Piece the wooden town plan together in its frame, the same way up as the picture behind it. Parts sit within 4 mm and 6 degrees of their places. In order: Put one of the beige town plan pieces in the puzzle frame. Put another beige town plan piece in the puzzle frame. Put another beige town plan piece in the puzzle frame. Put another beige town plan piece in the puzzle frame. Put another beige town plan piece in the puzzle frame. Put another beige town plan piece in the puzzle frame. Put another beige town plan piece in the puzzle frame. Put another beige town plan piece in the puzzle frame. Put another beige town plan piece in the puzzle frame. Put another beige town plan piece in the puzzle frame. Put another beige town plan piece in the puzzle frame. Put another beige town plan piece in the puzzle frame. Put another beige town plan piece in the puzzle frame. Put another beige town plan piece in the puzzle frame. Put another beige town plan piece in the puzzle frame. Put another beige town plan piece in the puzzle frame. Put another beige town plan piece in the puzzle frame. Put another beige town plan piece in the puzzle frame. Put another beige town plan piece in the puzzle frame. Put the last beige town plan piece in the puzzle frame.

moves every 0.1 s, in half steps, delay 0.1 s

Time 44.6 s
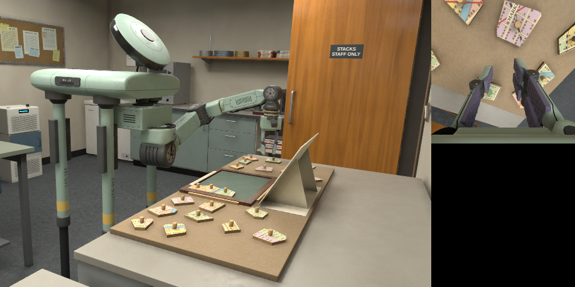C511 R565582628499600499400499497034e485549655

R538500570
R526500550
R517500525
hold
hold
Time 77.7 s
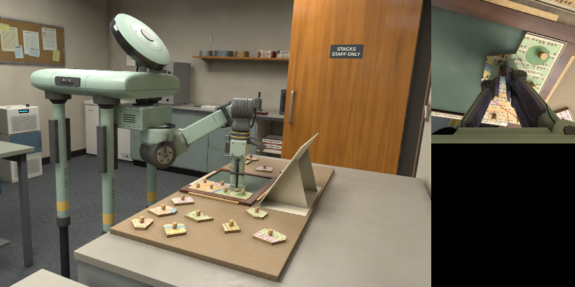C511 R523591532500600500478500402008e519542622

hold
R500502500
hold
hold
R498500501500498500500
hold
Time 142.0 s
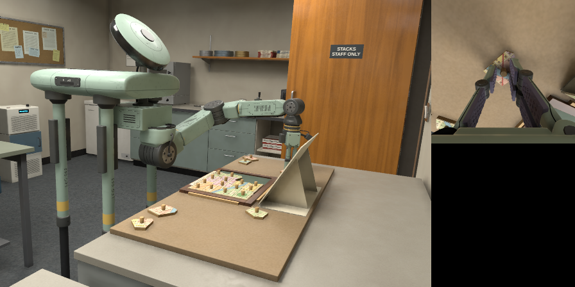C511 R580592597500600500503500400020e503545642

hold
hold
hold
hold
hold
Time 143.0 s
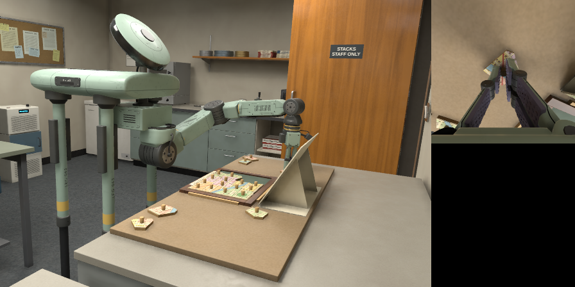C511 R580591597500600500503500400008e503545642

R479460484500530500500
R470470474500544500500
R463482469500554500500
R459490469500560500500
R459494469499564503500
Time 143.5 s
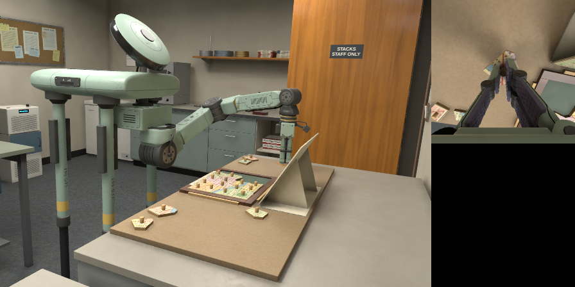C511 R573582591501600501471501404008e501542642

R459498466499568503500
R459500464501572502500
R459500466500574500500
R459500466498576501500
R458502467499578503500e505514502
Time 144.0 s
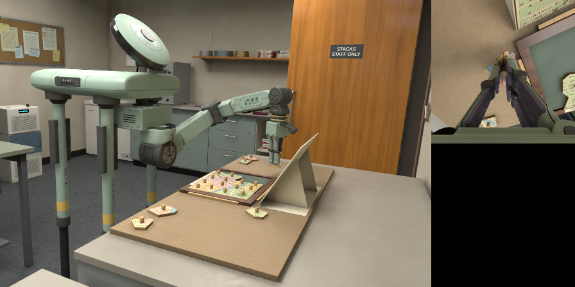C511 R561581581501600500415501448008e502547644

R458500467501582502500e497494499
R459498466500580500500e502500499
R459500466498578501500e508508498
R459502466499576503500e500492496
R458500467501576502500e502494495
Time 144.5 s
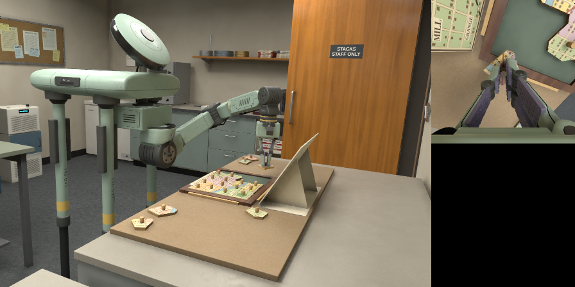C511 R550581572500600500402500521008e502547644

R458500467500572500500e514512493
R458502467500568500500e510504493
R459504466501562502500e503488492
R457504465499560503500e509496491
R460508468498550501500
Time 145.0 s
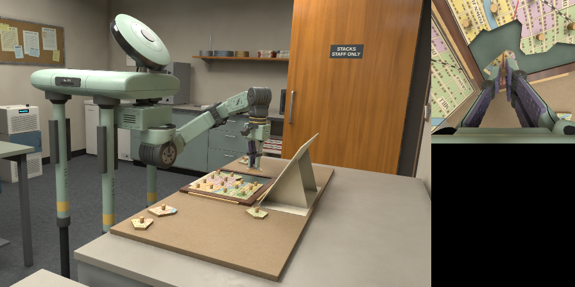C511 R538582562500600501435500576008e504546641

R464516471500540500500
R475526481500522500500
R489532490
R496522497
R500508500
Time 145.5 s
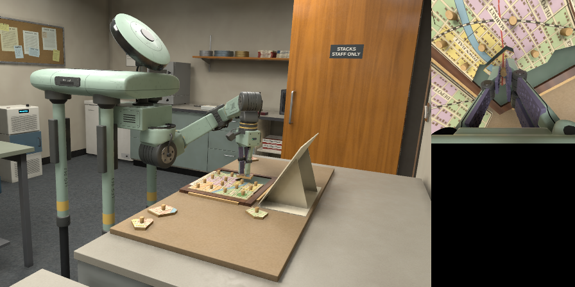C511 R532587557501600500455500590008e507550641

R501500502500500500500
hold
R500500500
R500502500
R500504500
R500508500
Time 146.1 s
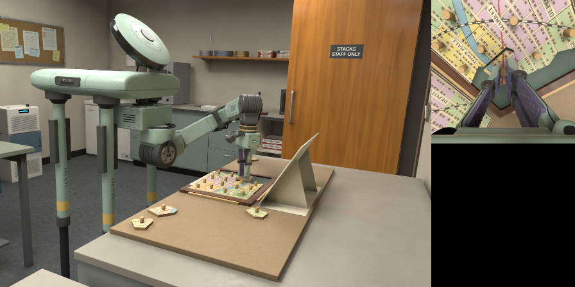C511 R532589557500600500455500589008e507551641

R499510498
R497510499
R496508500
R498506501
R500504500
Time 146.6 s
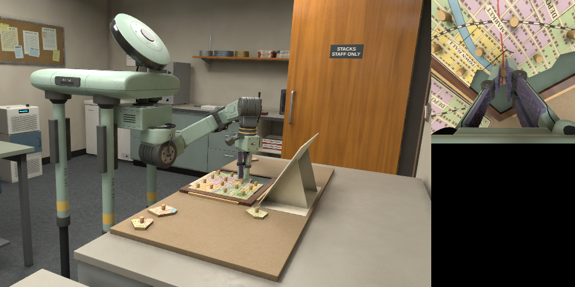C511 R531591557500600500455500589008e507552641

hold
hold
R499502498501498502500
hold
hold
R500502500500500500511
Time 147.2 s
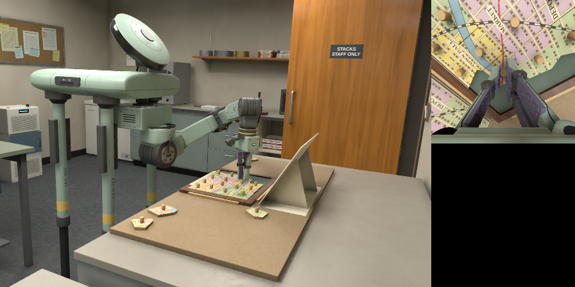C511 R531591557500600500454500589008e508552641

hold
hold
hold
hold
hold
R498474496500500500515
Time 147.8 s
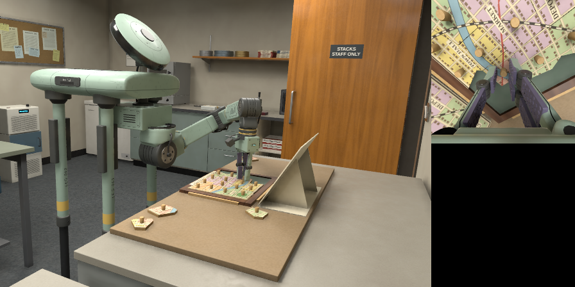C511 R531591557500600500454500589019e508552641

R493452490500498500500
R468452462
R446466433500496500500
R432482413500494500500e522444439
R427494408500494500500e537462425
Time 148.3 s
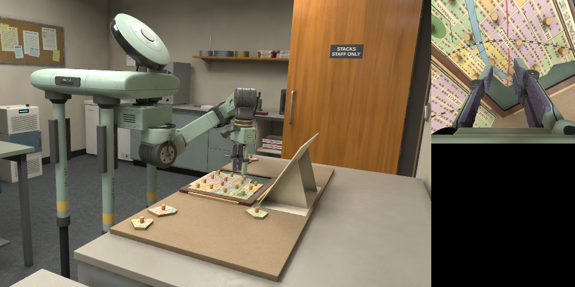C511 R525582548500600500453500588034e510544635

R427500407500494500500e551482411
R428502406498494501500e557498402
R426502405498492501500e554500390
R424500406498492501500e549504379
R426500405498492501500e541508372
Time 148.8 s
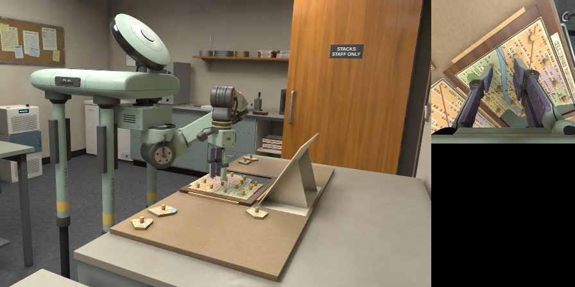C511 R503581520501600501447500584034e525538602

R425502403499492503500e532512363
R426502405498492501500e514504367
R427500407498494501500e501504369
R426500405498494501500e489504370
R426502405498492501500e476500376
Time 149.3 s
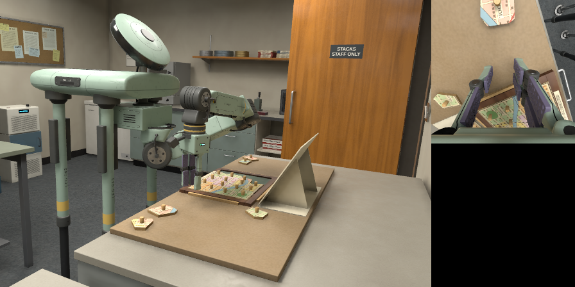C511 R485581496500600501441499581034e529538572

R427500407497492499500e472512376
R429500407497494499500e462508383
R430502409498494501500
R436502417498494501500
R448500434497494499500
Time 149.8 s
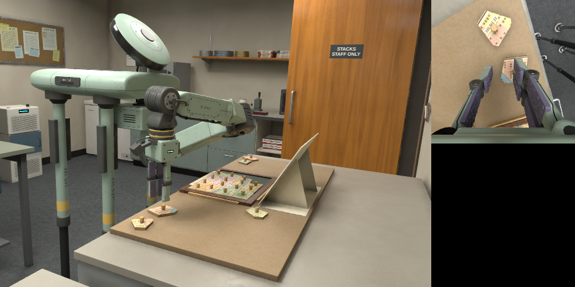C511 R465581471500600501436499577034e520539540

R467500454497496499500
R483500475
hold
R502500499498500501500
hold
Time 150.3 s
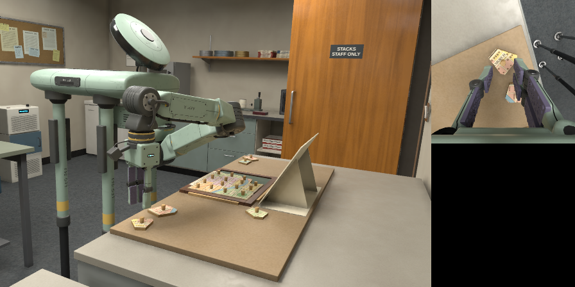C511 R457581460500600500434500575034e512537529

R500504500500500500487
R500516500
R500530500
R502540499
R502542499
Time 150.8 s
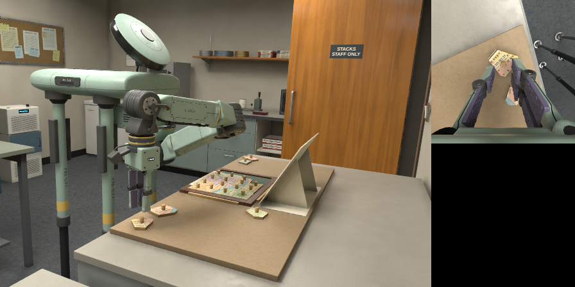C511 R457586460500600500434500575021e514540529

R500534500
R500522500
R500510500
hold
hold
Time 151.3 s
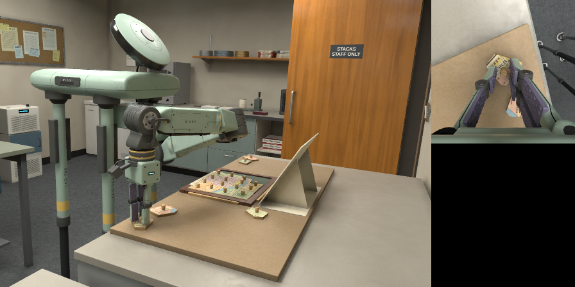C511 R457592460500600500434500575021e515542529

R500500500500500500479
hold
hold
hold
hold
hold
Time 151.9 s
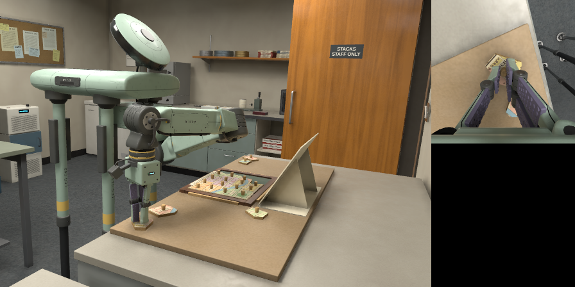C511 R457592460500600500434500575009e515542529

hold
hold
hold
hold
R500482500
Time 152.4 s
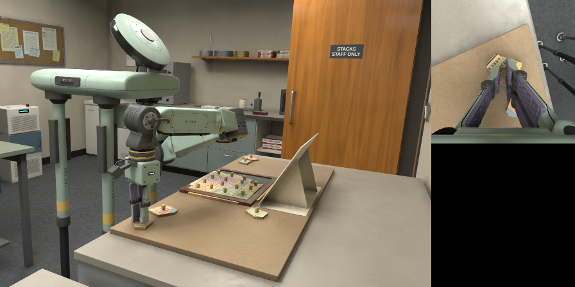C511 R457592460500600500434500575008e515542529

R504464505500498500500
R522452523500492500500
R544452546500486500500
R566466568500480500500
R576486581501474502500
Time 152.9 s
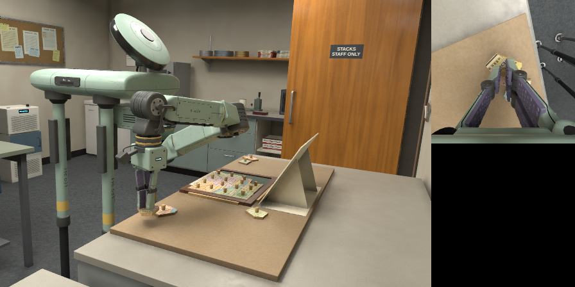C511 R462583465500600499430501571008e517538535

R584496588501470502500
R585500590503468501500
R585502590502466499500
R582502587502466499500
R584500588502464499500
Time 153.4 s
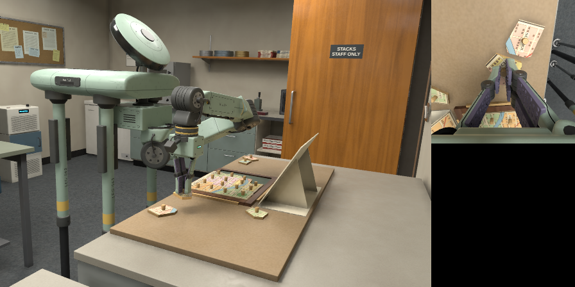C511 R486581491500600499411500546008e530539573

R584500588503464501500
R585502590503462501500e501524613
R584502588502462499500e493524605
R584500588502464499500
R585500590502464499500
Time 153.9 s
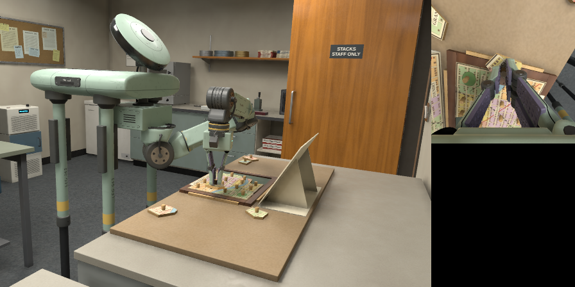C511 R506581513500600499401500516008e529544598

R584500588502466499500
R584500588502468499500e457504591
R585502590502470499500e447490585
R583502586502472499500e454498571
R579508582502474499500
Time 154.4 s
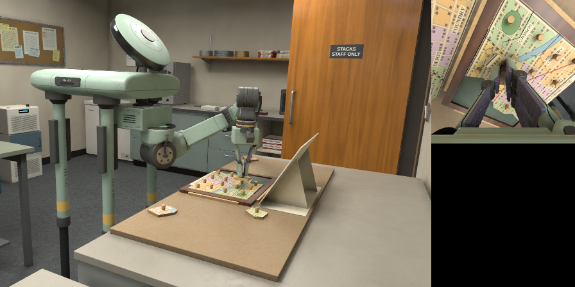C511 R531581540500600499402500482008e517547628

R566518568502480499500
R540530541502488499500e479504530
R517536516e480488518
R504522503e486486509
R502506499499500498500
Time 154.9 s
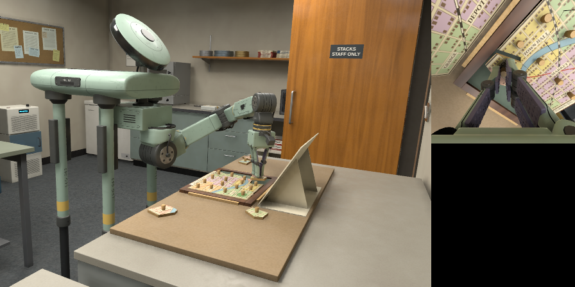C511 R543587553500600500405500470008e512548635

R500500500
R500500500
hold
R499502498500498500500
R498506501500496500500
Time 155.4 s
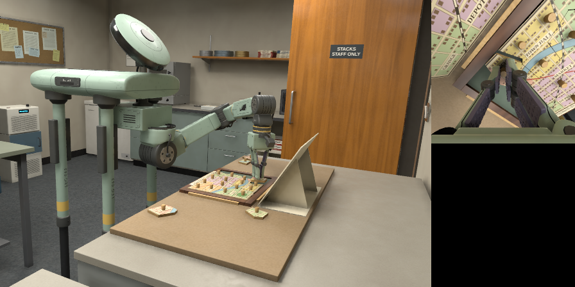C511 R543588553500600500405500470008e511547635

R498508501
R500510500
R498510496
R497508495
R497506495
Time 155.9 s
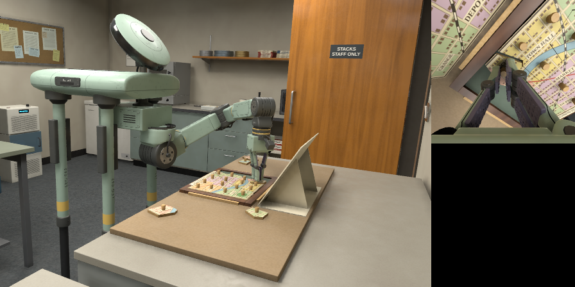C511 R543591553500600500405500468008e511548635

hold
R500502500
R500502500
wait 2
R500502500500500500511
hold
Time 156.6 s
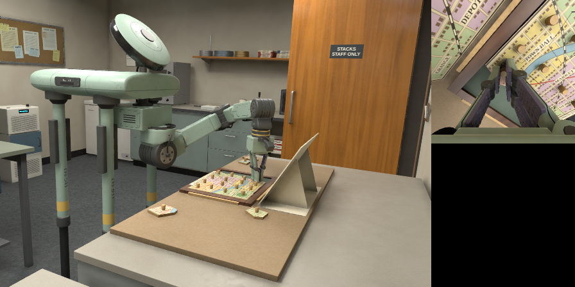C511 R542591552500600500405500468008e512548635

hold
hold
hold
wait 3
R498474496500500500515
R497450488
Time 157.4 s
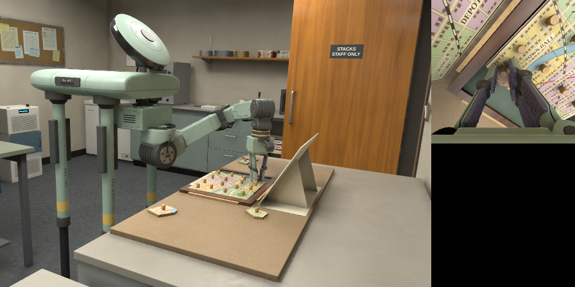C511 R542591552500600500405500468019e512547635

R484452452500502500500
R473468415501504502500
R468482391501506502500
R464494382500506500500
R464500384499506498500e550500401
